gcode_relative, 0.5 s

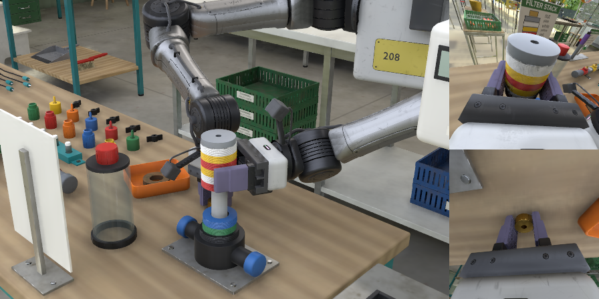R 493 -271 16, -1 0 -100, -21 -98 0, 29. L 643 -184 165, 75 -66 0, -66 -75 0, 56. Base. Camera 1366 242 582, -79 -45 -41, -49 87 0

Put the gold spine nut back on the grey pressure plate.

T1 G91 G1 X0.0 Y0.0 Z0.0 A0.0 B0.0 C0.0 S0.0
T2 G91 G1 X-0.6 Y0.6 Z-41.5 A0.0 B0.0 C0.0 S52.0
